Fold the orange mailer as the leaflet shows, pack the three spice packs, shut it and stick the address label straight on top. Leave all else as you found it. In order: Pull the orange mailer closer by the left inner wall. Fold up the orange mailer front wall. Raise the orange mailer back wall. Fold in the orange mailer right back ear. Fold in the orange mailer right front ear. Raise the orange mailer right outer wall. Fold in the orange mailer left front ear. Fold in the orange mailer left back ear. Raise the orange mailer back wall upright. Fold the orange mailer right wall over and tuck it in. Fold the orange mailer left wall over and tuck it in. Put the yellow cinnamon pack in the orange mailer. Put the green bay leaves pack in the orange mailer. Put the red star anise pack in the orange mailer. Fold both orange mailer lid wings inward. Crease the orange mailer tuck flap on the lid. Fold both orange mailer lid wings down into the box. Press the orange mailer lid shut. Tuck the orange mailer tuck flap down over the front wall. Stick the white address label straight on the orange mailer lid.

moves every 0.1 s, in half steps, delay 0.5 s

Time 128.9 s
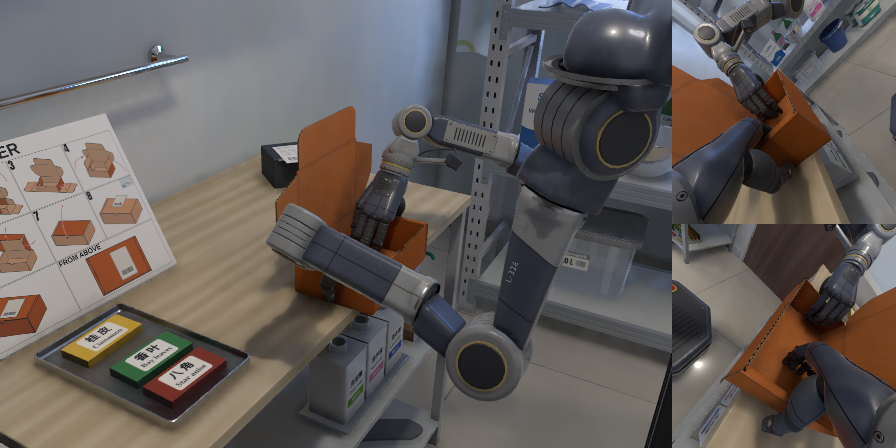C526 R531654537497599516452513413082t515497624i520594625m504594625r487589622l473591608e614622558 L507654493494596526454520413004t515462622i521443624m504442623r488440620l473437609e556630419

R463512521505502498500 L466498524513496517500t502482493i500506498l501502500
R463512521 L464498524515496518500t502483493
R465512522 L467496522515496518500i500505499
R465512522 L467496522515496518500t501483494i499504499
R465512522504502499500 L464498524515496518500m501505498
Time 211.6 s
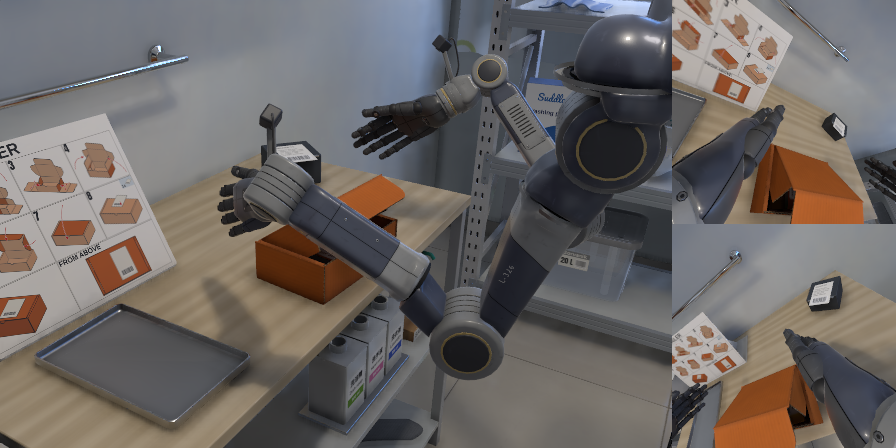C526 R527605548439547436445533577028t555604574i526640601m504653602r482645597l460621587e613630521 L486611493545541580589474463030t556396574i527357596m504347602r482356598l460377585e551628428

R494482498526484486500l500502497 L481504500489524526500
R496482499526484486500l500500499 L482506498489522526500
R496484499529486485500 L481506500491522526500
R494484498529486485500l500499501 L483504500491524526500
R494484498526486486500 L483504500489524526500
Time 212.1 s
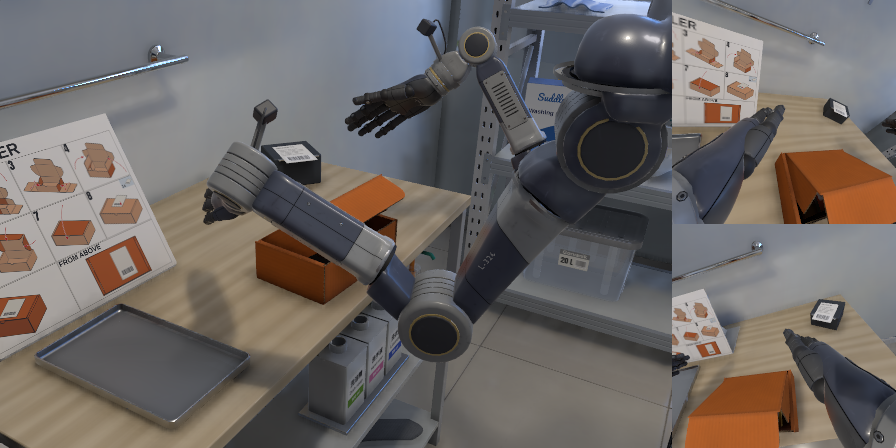C526 R526601549457572446438520576028t555604574i526640601m504653602r482645597l460623586e601623530 L479613493548563561582493443030t556396574i527357596m504347602r482356598l460377585e539622429

R496484499526486486500 L481506500489522526500
R496484499528486486500 L484506499488522528500
R494484498528486486500 L484504499488524528500
R496484499526486486500 L483504500489524526500
R497484497526486486500 L483506500489524526500
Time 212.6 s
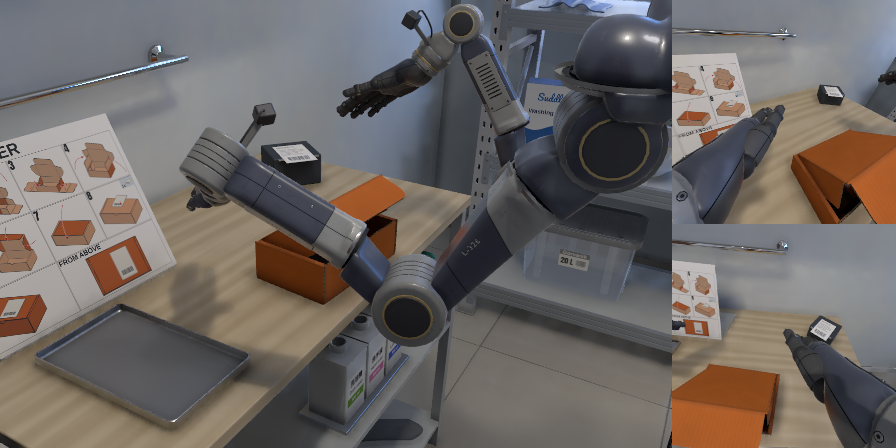C526 R525598549474588461431511571028t555604574i526640601m504653602r482645597l460623585e595617536 L474616492543578545568504427030t556396574i527357596m504347602r482356598l460377585e533618429

R495486496528486486500 L484506499489524526500
R494486498528486486500 L484506499491522526500
R497486497526484486500e489472526 L485506499491522526500
R497486497526484486500e499462546 L485506499489524526500
R496486499526486486500e504454554 L485506499489524526500
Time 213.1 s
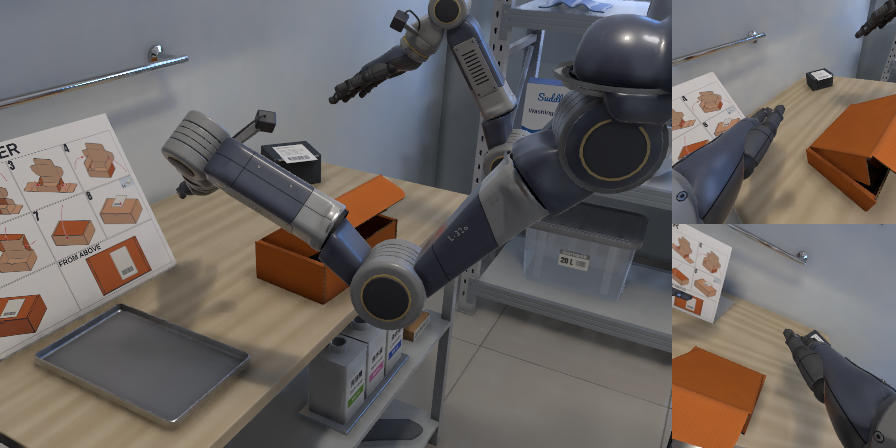C526 R524594550491598483422504563028t555604574i526640601m504653602r482645597l460623585e589610541 L468618491530591527548510413030t556396574i527357596m504347602r482356598l460377585e526612429

R498492499518492491500e504466537 L489504500493516519500
R503496499508496496500 L498502499497506508500
R503498499
hold
L502498501
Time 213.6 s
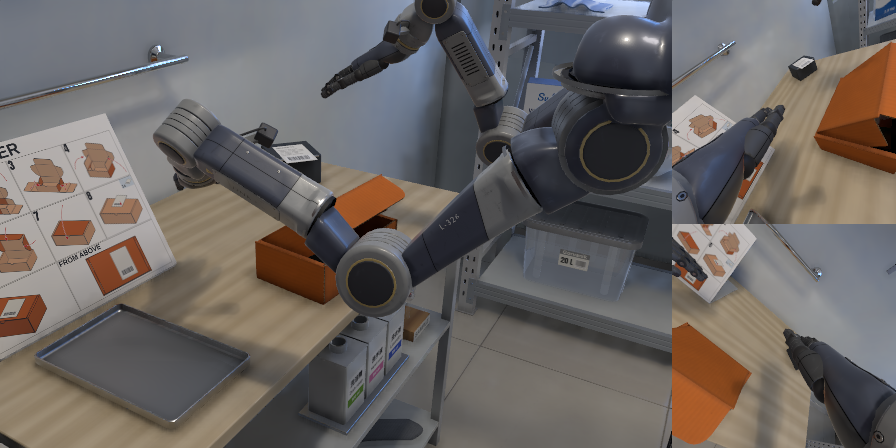C526 R522591550506599509414500552028t555604574i526640601m504653602r482645597l460623585e586602548 L462621491511599513524510403030t556396574i527356596m504347602r482356598l460377585e522608429

Lt506503502i499503504m500501501
Lt521524515i497512513m500508508r501503503l500501501
Lt519553533i496521519m500524517r502512511l502503504
Lt491579545i496528520m500534518r504520516l506510511
Lt446588534i497525515m500534513r504525517l510515514
Lt447563516i498516508m500522506r503518510
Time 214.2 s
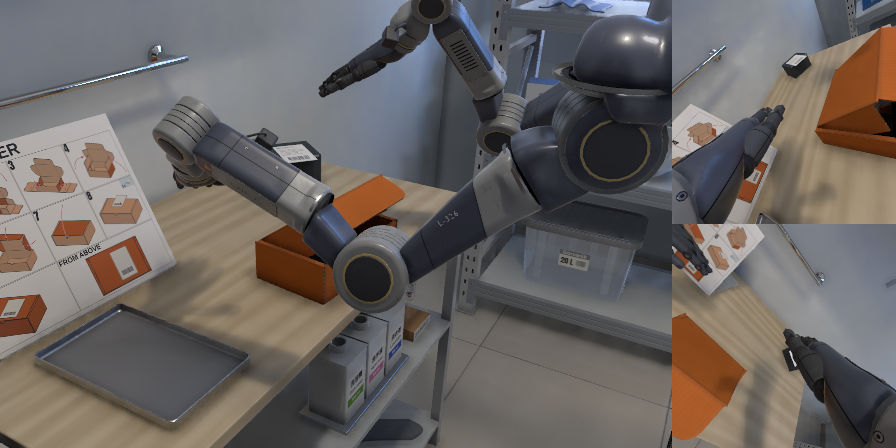C526 R522590550509598515413500549028t555604574i526640601m504653602r482645597l460623585e586598552 L461621491506599510518509402030t557397575i527357597m504347603r482356598l460377585e521606429

Lt465533500m500511502r501516507l505506505
Lt489514497r501510504l502502502
Lt492505498l502503502
Rt506496502i500501498m500499501
Rt521476515i498491509m500491509r501496504l500500501 Lr500501500
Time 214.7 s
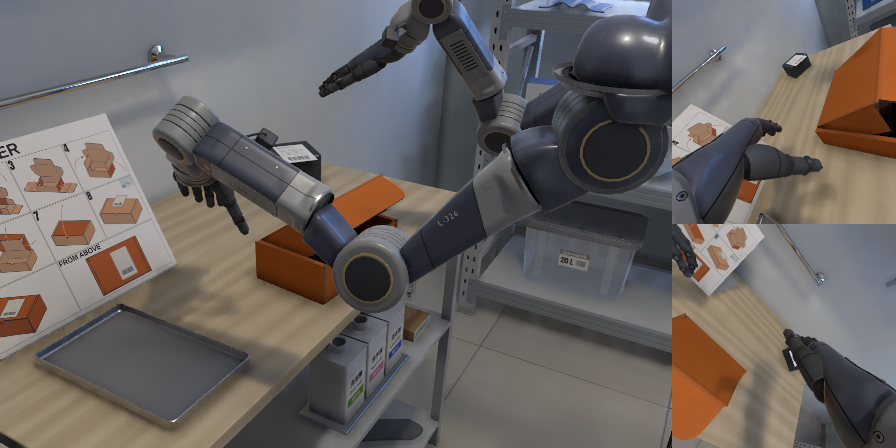C526 R522590550509598515413500549028t555604574i526640601m504653602r482645597l460623585e586598552 L461621491506599510518509402087t541491626i522390622m504387624r487380617l469390598e521606429

Rt519446533i497482515m500476517r502486512l502497504
Rt492421544i496475517m500471517r504480516l506491511
Rt447412534i497476514m500471513r504476516l510485514
Rt448437516i498484508m500480507r503482510l509488510
Rt465466501m500485503r501484507l505494505
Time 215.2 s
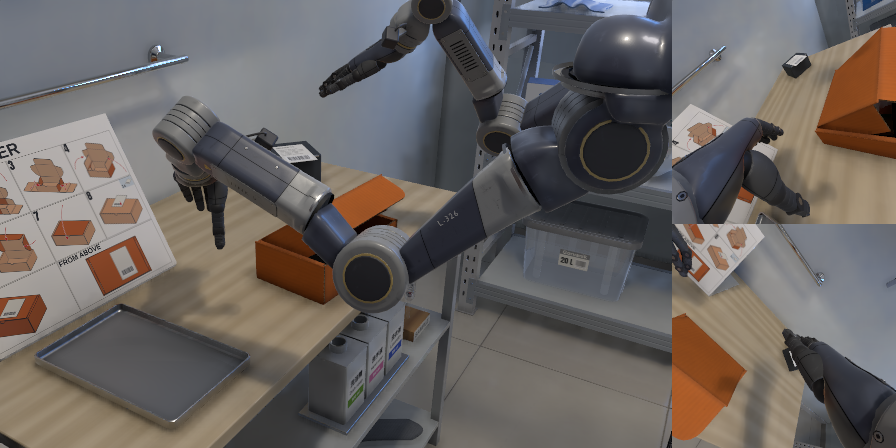C526 R522590550509598515413500549031t564598578i526637604m504651605r482644598l460623585e586598552 L461621491506599510518509402096t516512623i521394624m504394625r488393622l472396602e521606429

Rt489486497r501490504l502496503
Rt491495498l501497502
hold
Rr500499500
hold
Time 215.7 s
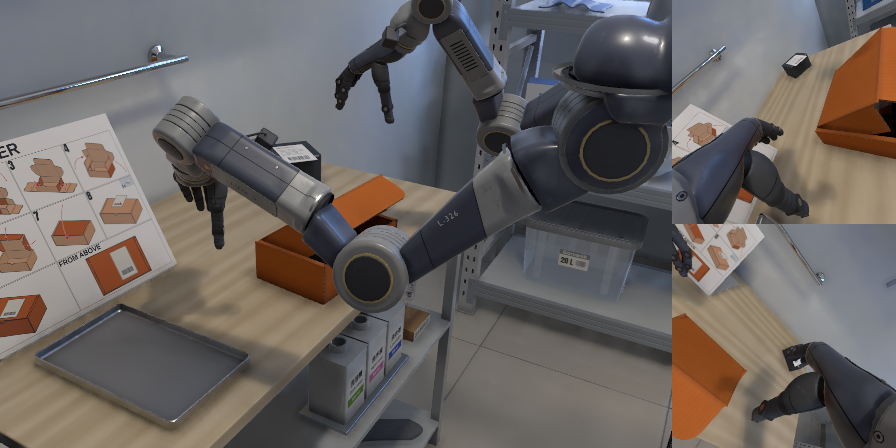C526 R522590550509598515413500549096t524493625i521607624m504610625r487613620l471608600e586598552 L461621491506599510518509402096t515512623i521394624m504394625r488393622l472396602e521606429

Rl500499501
hold
Rl501500500
hold
Rl500501500
hold
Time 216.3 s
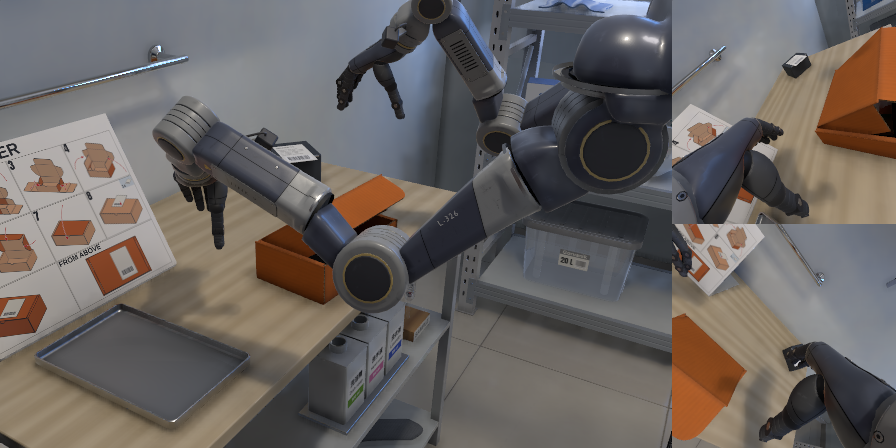C526 R522590550509598515413500549096t515488623i521606624m504607625r488607622l472605602e586598552 L461621491506599510518509402096t515512623i521394624m504394625r488393622l472396602e521606429

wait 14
R494514464495504502500t500513501i500493501m500492500r500493500l500495503e494506487 L507522517494508500500
R485530427492506504500t500517501i500488501m500487500r500488500l500491505e488512475 L513546534487516500500
R479536414492506504500t500515501i500487501m500487501r500489500 L517552536487514500500
R479534414490506503500i500488500m500487500r500489500l501491504 L519548532492510499500
R482534413490506503500t500507500i500489500m499489500r500489500l501489503 L522544529
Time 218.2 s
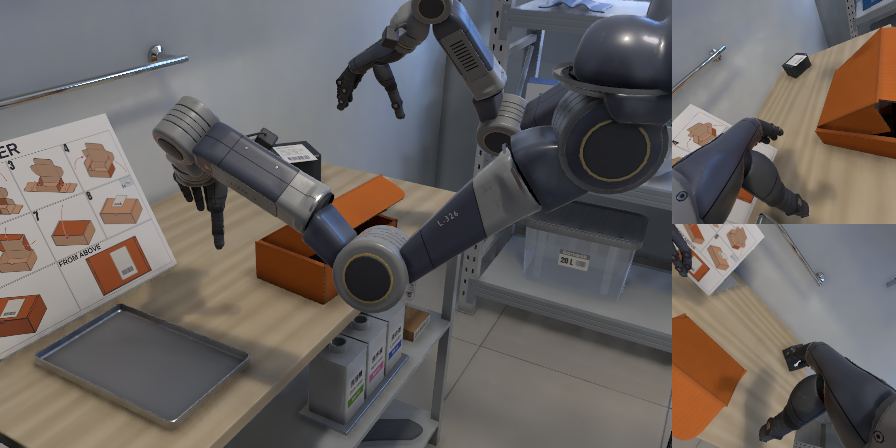C526 R522590550509598515413500549096t515488623i521606624m504607625r488607622l472605602e586598552 L461621491506599510518509402096t515512623i521394624m504394625r488393622l472396602e521606429

R483534416490506503500t500507500i500499500m499500500r500494500l501494502 L525540526
R483536416490506505500t501519499i500495500m500499500r500496500l500496500 L526538524
R482536418490504505500t500503500i500497500m500498500r500498500 L526536524
R482540430492504504500t501510499i500490499m500492499 L524530515
R481546447493504502500t500491500i500501500m500497500e500512475 L524522504
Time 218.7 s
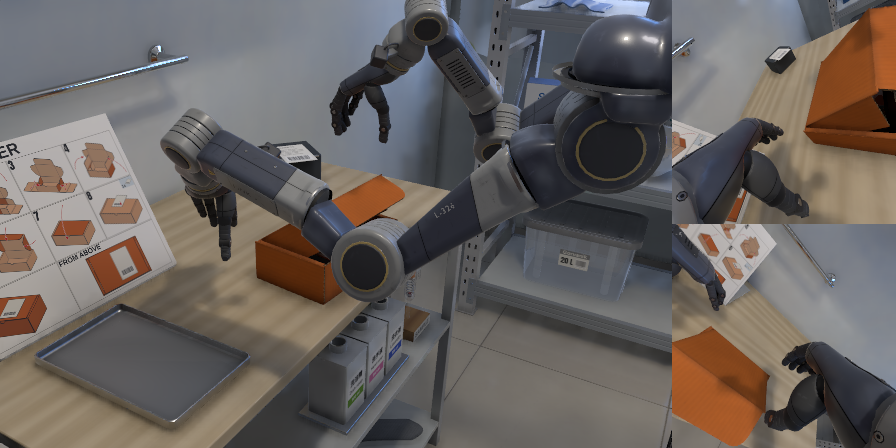C526 R517599530507599507416502554067t515506624i521588626m504588625r488591622l472593608e581602542 L464634499508600501508500400096t515512623i521394624m504394625r488393622l472396602e522606434

R484550473i500503500e510516491 L523514495
R489548496i500504500 L520508492
R496528505499500502500 L515504495
R501508504
hold
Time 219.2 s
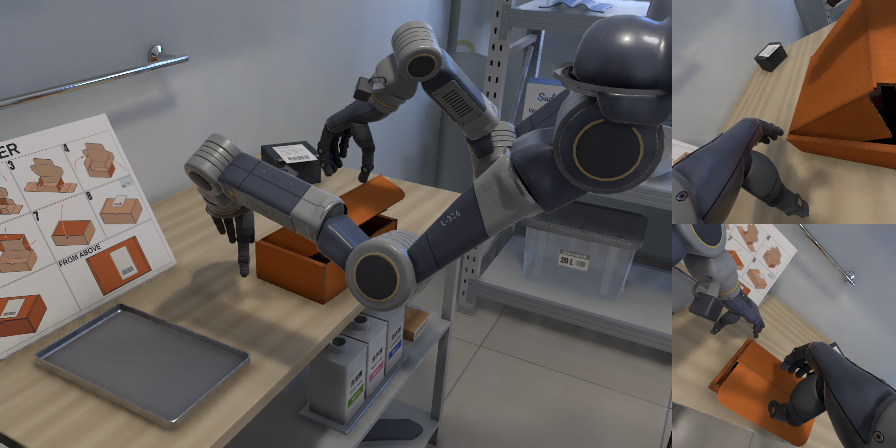C526 R511610508504600499418504557046t516519624i521579625m504582625r488585622l473586609e579606531 L471644504507600501508500400096t515512623i521394624m504394625r488393622l472396602e528612435

hold
Li501501500
hold
hold
R504496501
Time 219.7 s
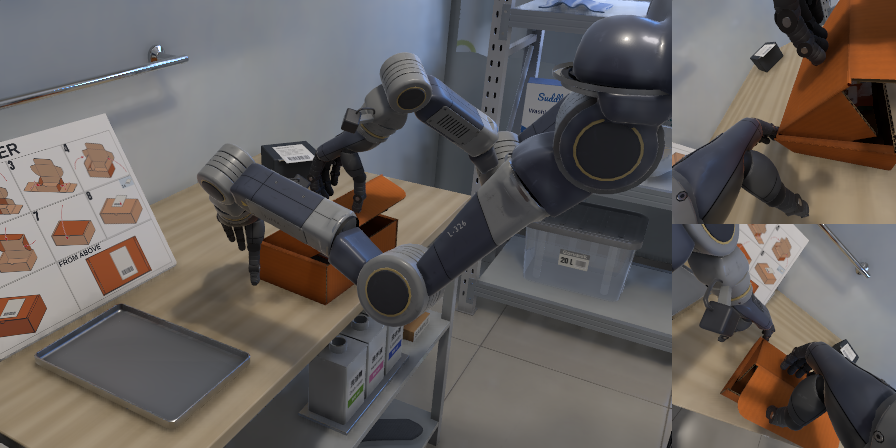C526 R508618507503600498419504558058t515510624i521583625m504583625r488584622l473586609e582609531 L474645503507600501508501400096t515512623i521394624m504394625r488393622l472396602e530614434

hold
hold
hold
hold
hold
hold
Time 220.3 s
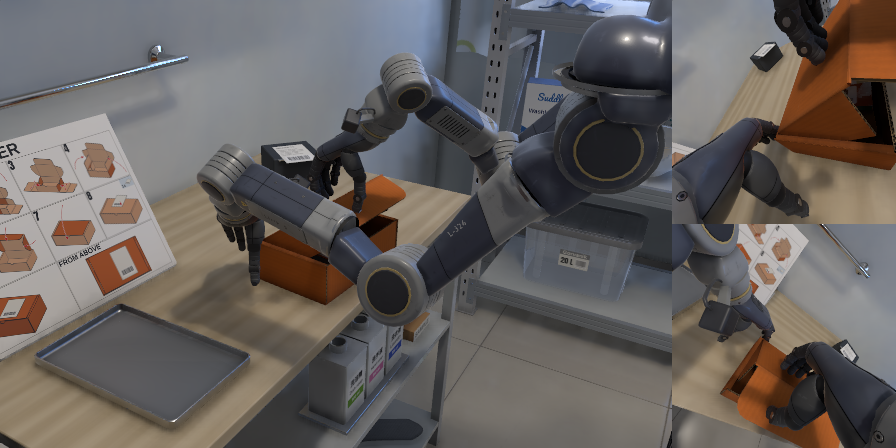C526 R509618507503600498419504558058t515510624i521583625m504583625r488584622l473586609e582609531 L474645503507600501508500400096t515512623i521395624m504394625r488393622l472396602e530614434

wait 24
R502502501
R504512501506498508500 L505498498500498500500
R504522501511498517500 L508498494500496500500
R504524501515498522500
R499522502518500527500 L505498498
R491522507515500524500 Li500501500
R485524512511500517500t500502500
R487530512510500514500t500503501 Li500502501
R491534507510500514500 Li500501500
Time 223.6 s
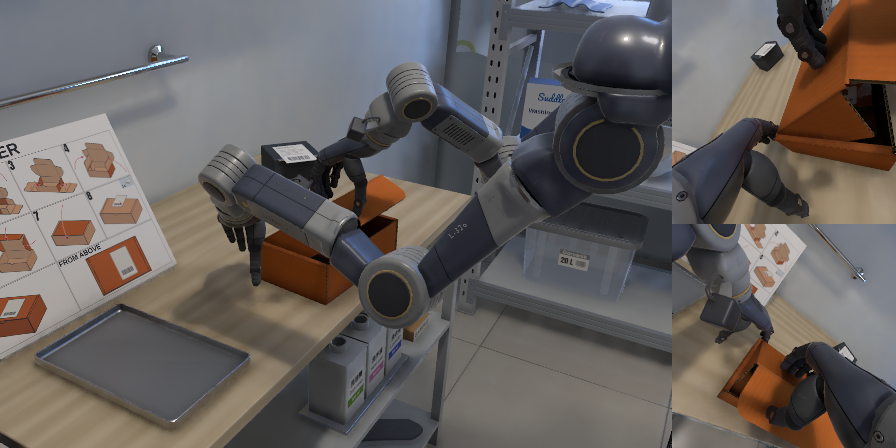C526 R508621508495600503418494557059t515510624i521583625m504583625r488584622l473586609e587614531 L474645502507600501510500400096t515512623i521394624m504394625r488393622l472396602e531615433

R502536501514500520500t500505501
R512532496518502527500t500506500e547528499 Li501503501
R510520495512500519500t501507500e532518500 Li501506502
R504506499t501507500 Li502508503
Rt501506500 Li502509503
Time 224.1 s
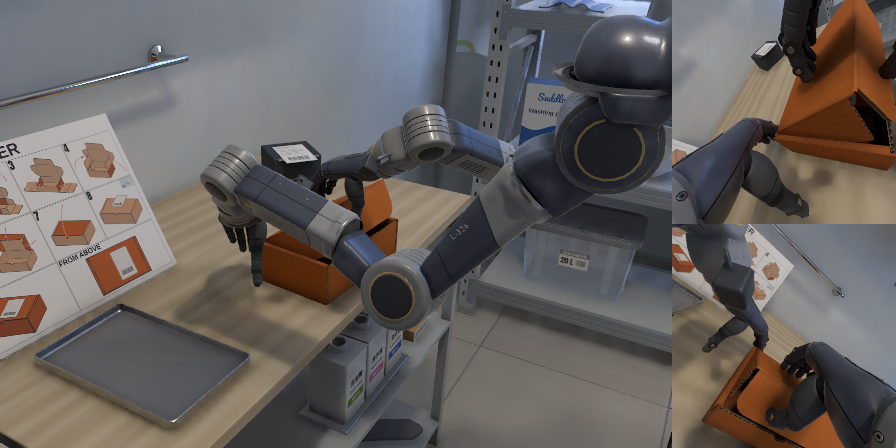C526 R505628510477596516421472554062t515507624i521583625m504583625r488584622l473586609e595620531 L475645502507600501510500401096t515512623i520394624m504394625r488393622l472396602e531615433

Rt501506500 Li502508502
Li502505501
Rt502506500 Li502505501
Li502505502
Rt502507500 Li502506502
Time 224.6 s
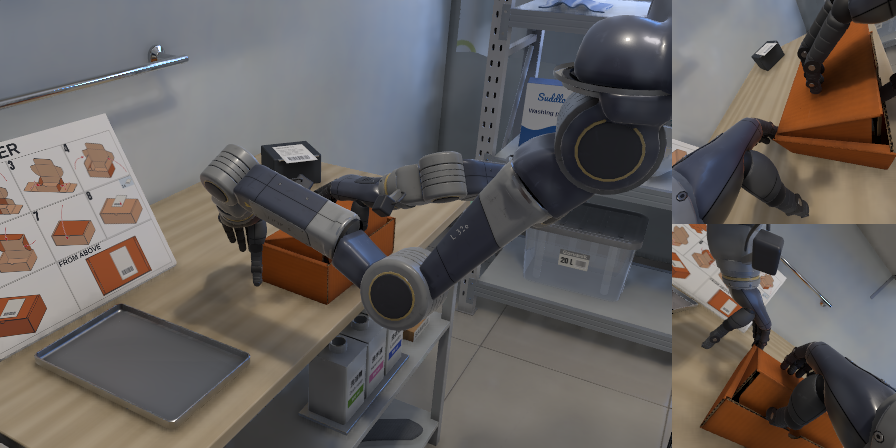C526 R506633509464590524425457551059t514509625i521583625m504583625r488584622l473586609e602624531 L474645502507600501510500401096t515512623i520398625m504394625r488393622l472396602e531615433

Li502504501
Li502503500
Li502500500
Li502501500
Li502500500
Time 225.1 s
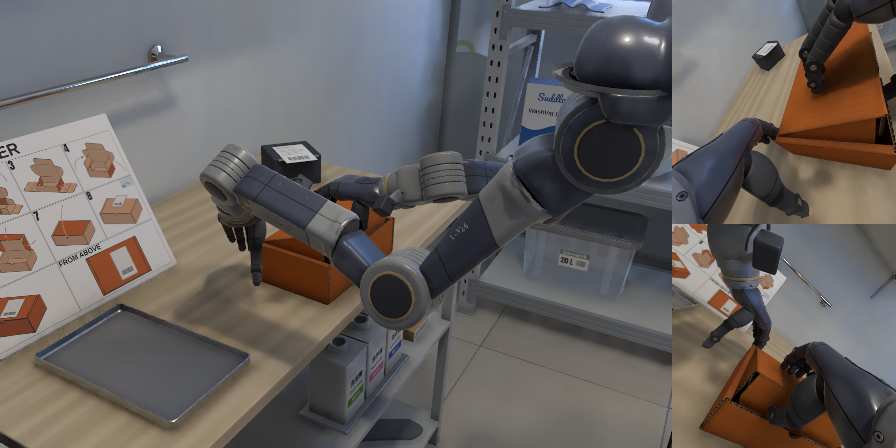C526 R506633509465590524425457551059t514509624i521583625m504583625r488584622l473586609e602624531 L474645502507600502511501401096t515512623i520401626m504394625r488393622l472396602e531615433

Li502502500
Li502500500
Rt503506499 Li502501500
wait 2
Li501502501
Rt503505500
Li501503501
Rt502504501
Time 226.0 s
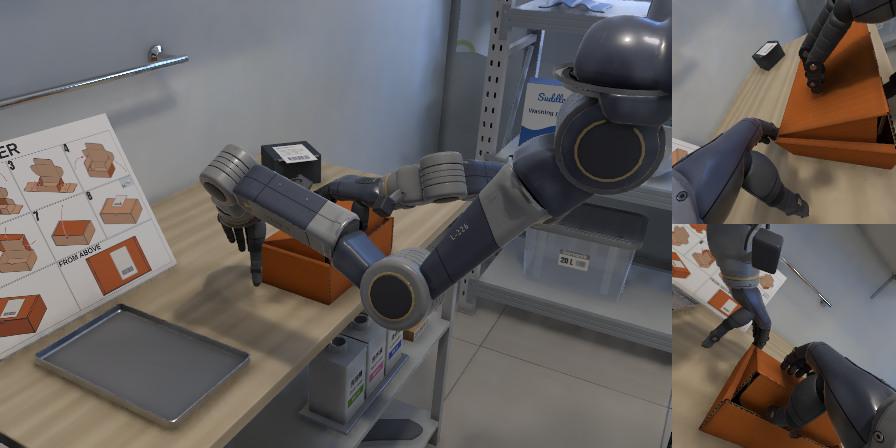C526 R506633509465590524425457551057t515511624i521583625m504583625r488584622l473586609e602624531 L474645502507600501511501401096t515512623i521403626m504394625r488393622l472396602e531615433

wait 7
Rt502504500
hold
hold
hold
R504498506493502489500
R511494510485502478500t502503500
R511492510480500474500
R512496508480500472500
R511502506481500470500 Li500501500
R508504501481500470500t499503500m500497500
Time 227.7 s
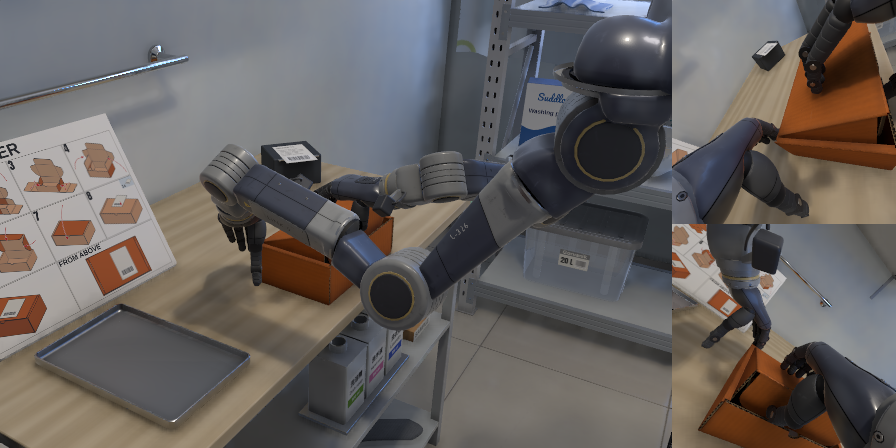C526 R506633509466591524425458551057t515511624i521583625m504583625r488584622l473586609e601623531 L474645502507600501511501401096t515512623i521403626m504394625r488393622l472396602e531615433

R507506498479502469500t499501500m499496500 Li499492498
R506510496479500469500t498498500 Li499491498
R506516496480500472500t499497500m500496500 Li500492498
R506518496481500474500m500496500 Li500496499
R505512498489500483500
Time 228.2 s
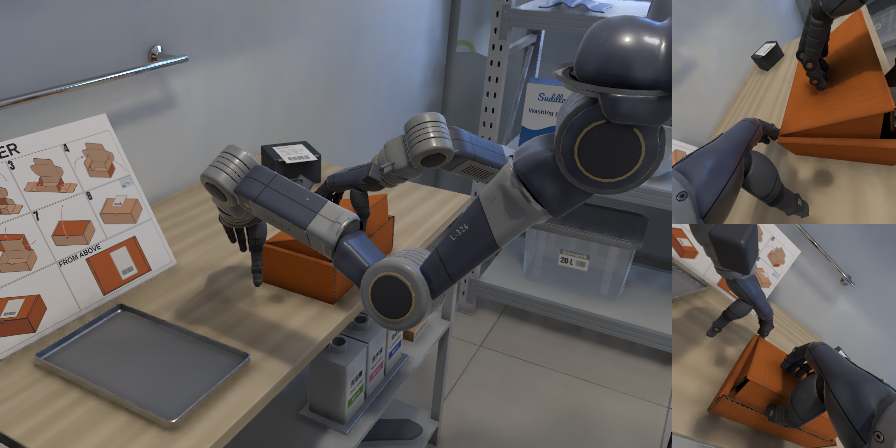C526 R509632511487599508418485556058t517512625i521584625m504586625r488584622l473586609e596620532 L475645502508600501510500400096t515512623i522405627m504394625r488393622l472396602e531615433

Rm500501500
Ri500498500
hold
Rm500501500
hold
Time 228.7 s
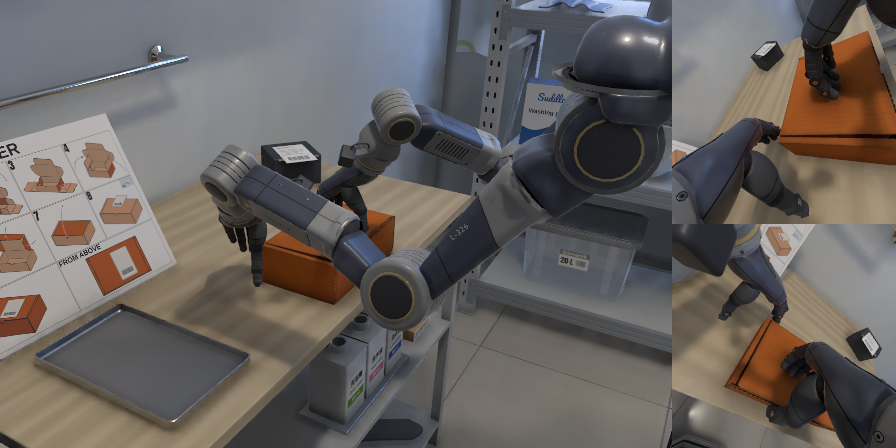C526 R511635509515598490419518556057t515511625i521584625m504582625r488584622l473586609e588615531 L475645502507600501510500400096t515512623i521395624m504394625r488393622l472396602e531615433

hold
Ri500499501
hold
hold
Ri500499500
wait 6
Ri500500499
hold
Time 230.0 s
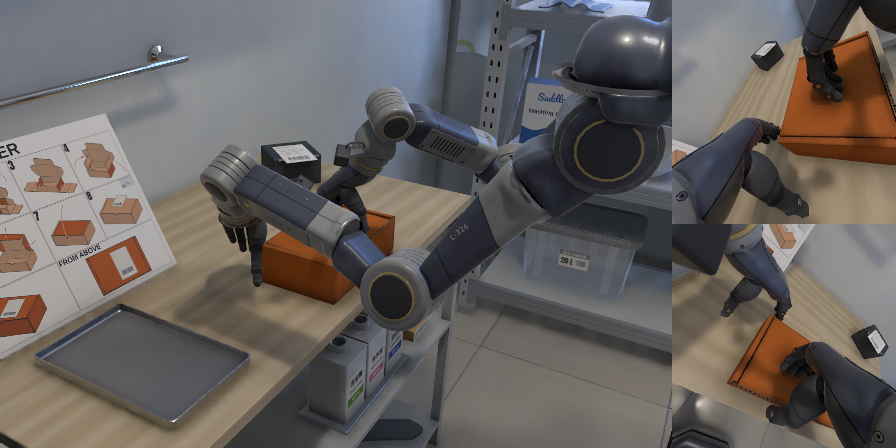C526 R511636509517598489419520555057t515511625i521583626m504583625r488584622l473586609e588614531 L475645502507600501510500400096t515512623i521394624m504394625r488393622l472396602e531615433

hold
hold
hold
hold
Ri500500501
hold
hold
Ri500501500
hold
hold
hold
hold
hold
hold
Ri500502500
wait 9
Ri500502500
hold
hold
Ri500503499
hold
hold
hold
Ri501501501
Ri501500501
hold
hold
hold
Ri500499500
hold
hold
hold
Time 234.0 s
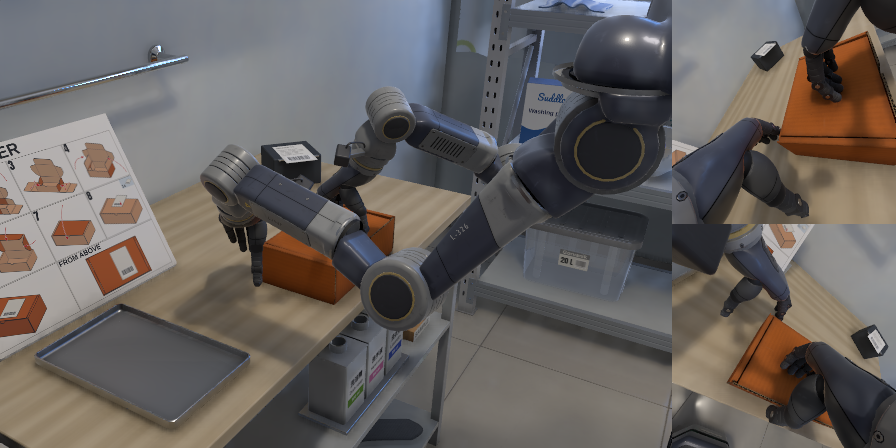C526 R511636509517598489419520555058t515511625i521584625m504583625r488584622l473586609e588614531 L475645502507600501510500400096t515512623i521394624m504394625r488393622l472396602e531615433

Ri499499500
hold
hold
hold
Ri500499500
hold
hold
Ri500499500
hold
hold
Ri500499500
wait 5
Ri501499501
hold
hold
Ri500499500
hold
hold
Ri500500499
hold
hold
hold
hold
Ri500501500
hold
hold
hold
hold
Ri500501501
hold
hold
R504496501m500499500r500499500l500498500 L501496498500498500500t500498501i500502501m500502501r500501500
R506472502500496500500t500509500i500492500m500491500r500491500l500489500e493488513 L497480490500490500500t500485501i500513501m500510500r500509500l500506504
R507446505501490503500t500512500i500490499m500488500r500488500l500487500 L493458483500482500500t500483501i500515501m500512500r500512500l500509505
R509432512504490506500t500511500i500489499m500489500r500488500l500494500 L491436482499486502500t500487500i500511500m500511500r500511500l500507504
R508434526509494510500t500504499i500497499m500499500l500496500 L496420482t500488500i500510500m500512500r500511500l500507503
R502452549514504513500t501514497i500492499m500497499 L506418470497504501500t500487500i500511500m500512500r500511500l500510503
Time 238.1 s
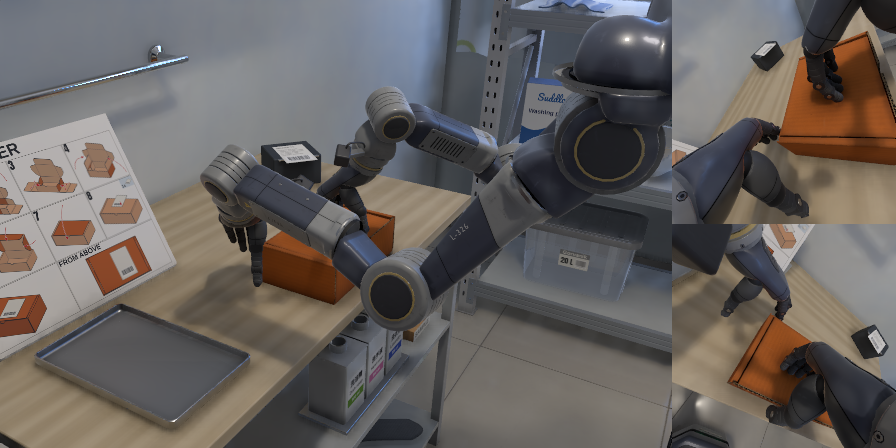C526 R511636509517598489419520555057t515511625i521583626m504583625r488584622l473586609e588614531 L475645502507600501510500400096t515512623i521394624m504394625r488393622l472396602e531615433

R495472568519514517500t500501500i500500501m500499500 L521430459495508502500t500487500i500511500m500512500r500511500l500510502
R492482578522518521500t500511498i500494499m500495499 L537450447492512504500t500490500i500511500m500512500r500512500l500513501
R491488580524518521500t499495501i500501500m500499500 L550466437490518505500t500492500i500511500m500512500r500512500l500512500
R492490578522518521500 L555474432490520505500t500499500i500506500m500505500r500510500l500511500
R492490578522520521500i500502501m500501501e524504523 L552478436490518505500t500498500i500504500m500505500l500504500
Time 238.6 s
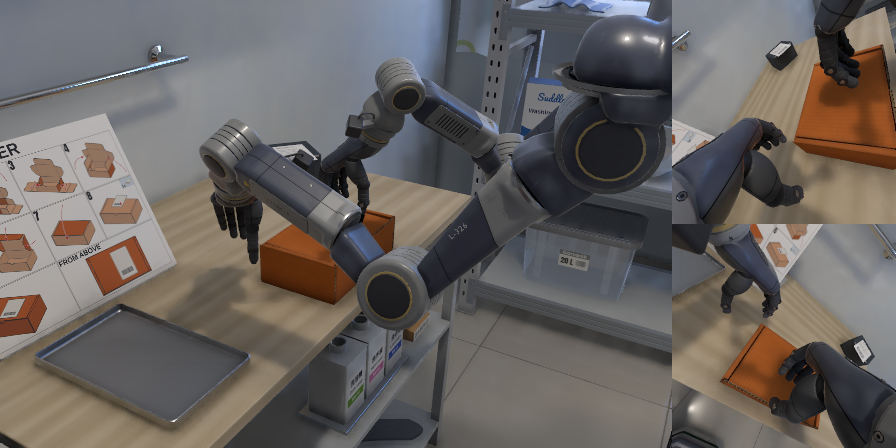C526 R512621514512599495415513552034t516523624i521572625m504572625r488570622l472573609e586610536 L473630497506600502519500402063t515491624i521414626m504412625r488411622l472407608e528613431

R492490578522520521500 L533488461i500502500m500501500l500503500
R492490578522520521500 L513496488498504499500t501489498i500507498m500504499
R490490577524520521500 Lt500498500i500502500m500501500
R490490577524520521500 Li500498500m500501500
R490492577522518521500 L502500501
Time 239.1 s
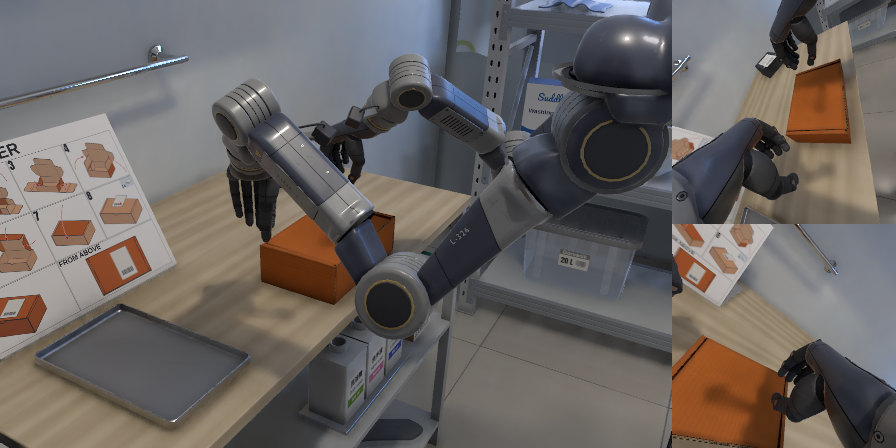C526 R509617536494599515426485565029t515525624i521569625m504569625r488570622l472572609e592612542 L484619480501600494505494400035t515478624i521429626m504427625r488428622l472426609e529615425

R490490577522518521500
R490490577522520521500e507496515
R490490577524520521500e505492517
R490490577524518521500
R491492573521518520500
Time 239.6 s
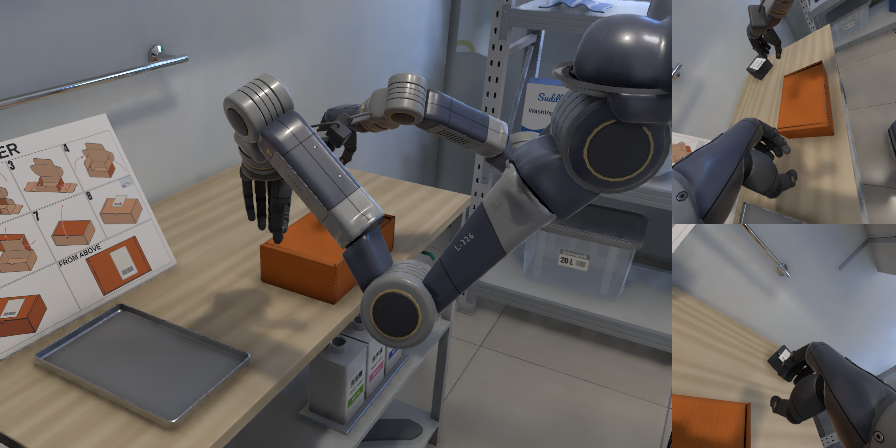C526 R506614557481591537443459571030t515524624i521569625m504569625r488570622l472572609e597613545 L486618477500600492502492400027t515474624i521433625m504430625r488430622l472428609e530616424

R496494543512512513500
hold
R501498498
hold
B501500501
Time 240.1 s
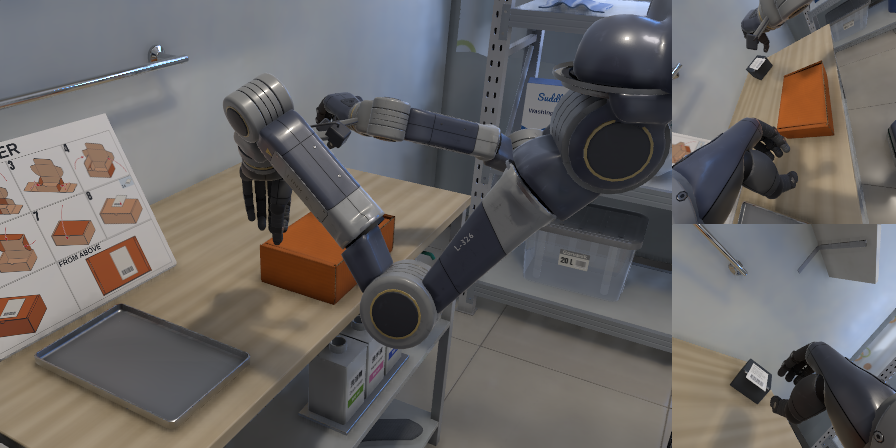C526 R502611582474574562468433567030t515524624i521569625m504569625r488570622l472572609e599612549 L486618477500600492502492400030t515475624i521431625m504430625r488430622l472428609e530616424

B507496504
B517490509
B523487512
B519490510
B509495505
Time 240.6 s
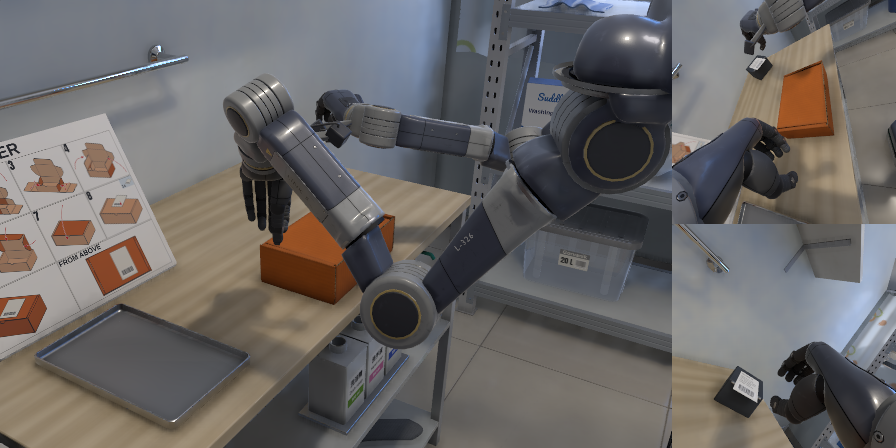C526 R501611585473571565473429566030t515524624i521569625m504569625r488570622l472572609e598612549 L486618477500600492502492400030t515475624i521431625m504430625r488430622l472428609e530616424

R510490491
hold
hold
hold
hold
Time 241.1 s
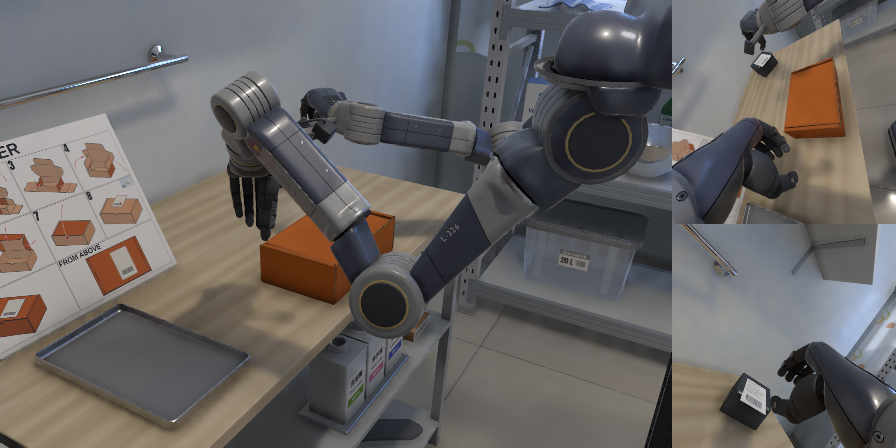C526 R491612591472571564471430565030t515524624i521569625m504569625r488570622l472572609e590612557 L479618483501600491505491401030t515475624i521431625m504430625r488430622l472428609e526616430

hold
hold
hold
hold
R502538518502502501500
